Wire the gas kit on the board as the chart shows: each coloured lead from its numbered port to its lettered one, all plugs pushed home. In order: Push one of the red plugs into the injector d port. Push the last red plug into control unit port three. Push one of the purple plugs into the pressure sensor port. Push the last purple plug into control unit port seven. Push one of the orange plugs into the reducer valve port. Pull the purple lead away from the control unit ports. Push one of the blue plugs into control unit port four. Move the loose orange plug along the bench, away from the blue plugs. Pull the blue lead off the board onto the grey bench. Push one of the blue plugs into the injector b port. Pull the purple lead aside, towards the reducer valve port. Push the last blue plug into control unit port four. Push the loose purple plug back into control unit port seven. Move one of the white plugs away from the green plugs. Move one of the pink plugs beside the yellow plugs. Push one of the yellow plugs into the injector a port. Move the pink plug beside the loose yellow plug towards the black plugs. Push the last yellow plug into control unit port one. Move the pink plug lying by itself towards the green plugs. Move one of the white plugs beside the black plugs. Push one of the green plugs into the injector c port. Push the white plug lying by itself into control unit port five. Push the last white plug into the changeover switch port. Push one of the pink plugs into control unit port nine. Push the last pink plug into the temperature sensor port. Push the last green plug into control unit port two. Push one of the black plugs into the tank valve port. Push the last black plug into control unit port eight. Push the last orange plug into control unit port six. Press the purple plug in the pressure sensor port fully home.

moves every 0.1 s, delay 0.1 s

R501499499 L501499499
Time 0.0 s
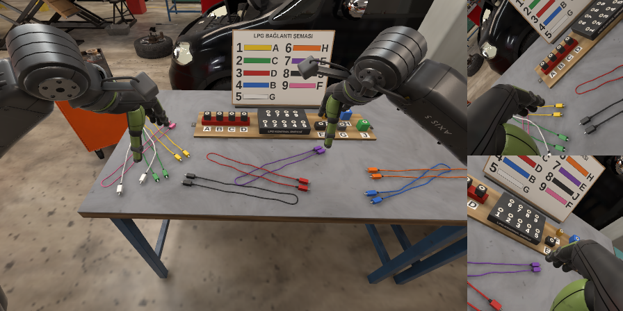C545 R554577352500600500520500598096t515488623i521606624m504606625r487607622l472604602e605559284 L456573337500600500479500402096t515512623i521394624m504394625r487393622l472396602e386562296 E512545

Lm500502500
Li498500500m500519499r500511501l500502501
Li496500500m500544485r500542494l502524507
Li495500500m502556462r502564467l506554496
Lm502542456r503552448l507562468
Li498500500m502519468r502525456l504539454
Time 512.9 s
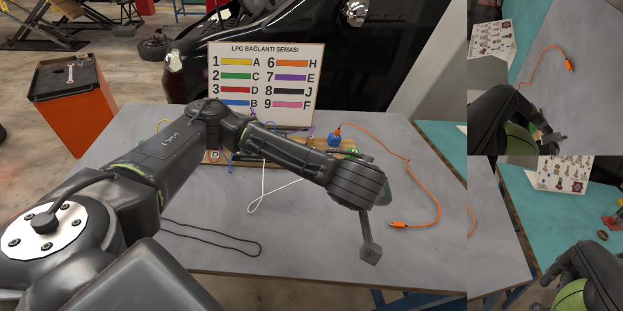C545 R650584260489599513575500566012t515528624i515566625m506544574r490540566l479539560e615548165 L568606321496587549400499492002t515466624i516443625m507455563r490458556l478458551e484567342 E539545

hold
hold
hold
hold
L520501496504499500500
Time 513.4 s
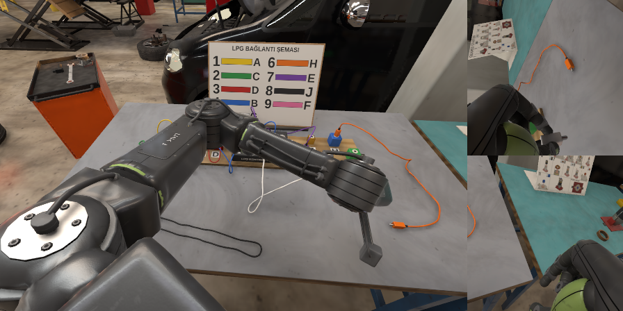C545 R650584260489599513575500566012t515528624i515566625m506544574r490540566l479539560e616548165 L568606321496587550400499492002t515466624i516443625m507455563r490458556l478458551e485567342 E539545

L542503491508498501500
L553503490510496501500
L554503493509495501500
L553502497509495500500e548495464
L551501500508495500500e544493461
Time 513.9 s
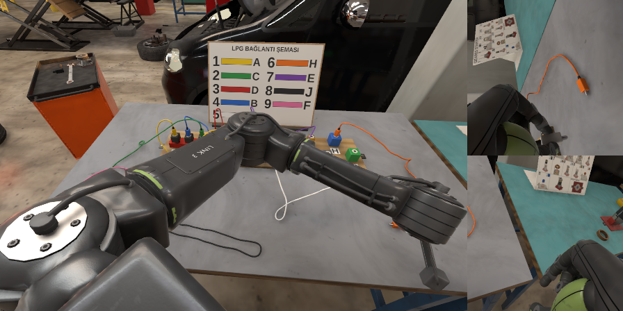C545 R650584260489599513575500566012t515528624i515566625m506544574r490540566l479539560e615548165 L591609318490579560401498486002t515466624i516443625m507455563r490458556l478458551e505567331 E539545

L546500504508495500500
L538500510508494501500
L524498519507493500500
L509496529506492500500
L494495539506492501500
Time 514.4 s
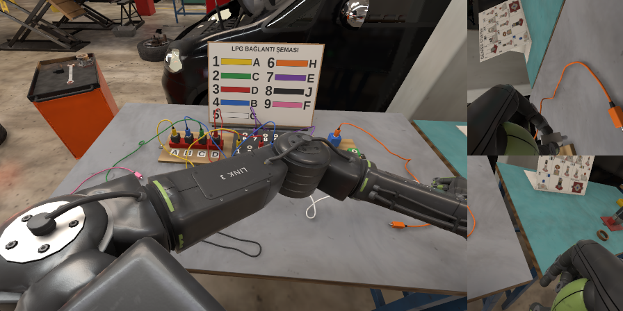C545 R650584260489599513575500566012t515528624i515566625m506544574r490540566l479539560e615548165 L611609325480570569404499473002t515466624i516443625m507455563r490458556l478458551e524565312 E539545

L484495544505492501500
L478496547504493500500
L475497546503494500500e484496522
L472498545502496500500
L471499543501497500500
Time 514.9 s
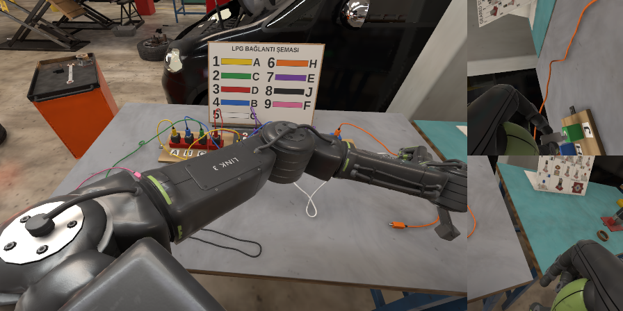C545 R649584260489599513575500566012t515528624i515566625m506544574r490540566l479539560e615548165 L601607349469564570408500460002t515466624i516443625m507455563r490458556l478458551e520564318 E539545

L472501539
L475501534500498500500
L479500528
L483501523
L487506519501499499500e491501507
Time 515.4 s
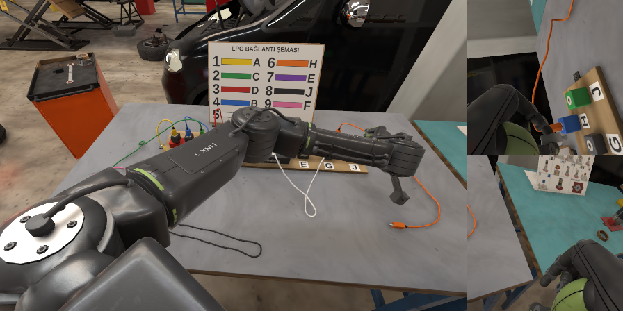C545 R650584260489599513575500566012t515528624i515566625m506544574r490540566l479539560e615548165 L589608368467564570409500458002t515466624i516443625m507455563r490458556l478458551e507564330 E539545

L490512516501499498500
L491515516501500498500
L492515516501500497500
L492515516502500497500
L491514515502501497500
